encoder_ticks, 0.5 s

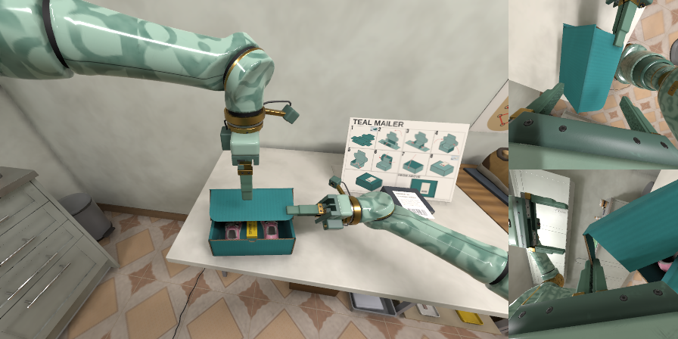R joints 48 53 -59 103 -40 56 -46, 435 -89 1045, -1 100 0, 45 0 -90, 2. L joints 131 10 -113 90 -84 90 -47, 460 14 1137, 5 -1 -100, -100 -1 -5, 103. Torso joints 346. Base. Head 0 38. Camera 149 0 1396, 79 0 -61, 0 -100 0
2594,2646,1377,3214,1590,2682,1521,2,3542,2166,761,3073,1094,3070,1517,103,346,0,0,2048,2047,2480

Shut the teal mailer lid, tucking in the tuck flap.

2556,2613,1412,3172,1543,2717,1296,1,3396,2039,734,2904,1095,3039,1496,91,347,0,0,2048,2048,2481
